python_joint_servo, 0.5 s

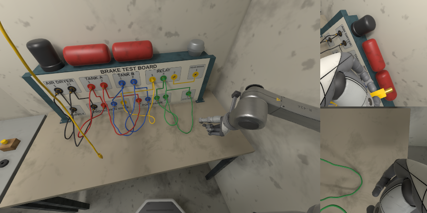R joints 35 73 -39 133 -116 75 -8, 465 -201 222, 44 70 -56, 0 -62 -78, 9, tips 17 33 122, 18 69 124, 7 47 80, -11 44 71. L joints 147 124 -104 126 -77 63 -41, 449 318 669, 65 -76 -9, -54 -54 65, 2, tips 18 -38 123, 19 -62 123, 7 -49 68, -11 -47 60. Torso joints 825. Base. Head -1 47. Camera 133 0 703, 68 -1 -73, -1 -100 0
right.servo_j([0.609, 1.266, -0.688, 2.324, -2.018, 1.305, -0.133])
right.gripper.move(0.009)
right.move_thumb(0.017, 0.033, 0.122)
right.move_index(0.018, 0.069, 0.124)
right.move_middle(0.007, 0.047, 0.080)
right.move_ring(-0.011, 0.044, 0.071)
left.servo_j([2.571, 2.160, -1.823, 2.193, -1.342, 1.094, -0.709])
left.gripper.move(0.002)
left.move_thumb(0.018, -0.038, 0.123)
left.move_index(0.019, -0.062, 0.123)
left.move_middle(0.007, -0.049, 0.068)
left.move_ring(-0.011, -0.047, 0.060)
torso.move(0.825)
base.move(0.000, 0.000, 0.000)
head.move(-0.011, 0.821)

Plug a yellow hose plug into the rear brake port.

left.servo_j([2.571, 2.160, -1.822, 2.193, -1.342, 1.095, -0.709])
left.gripper.move(0.000)
left.move_thumb(0.023, -0.047, 0.119)
left.move_index(0.020, -0.052, 0.118)
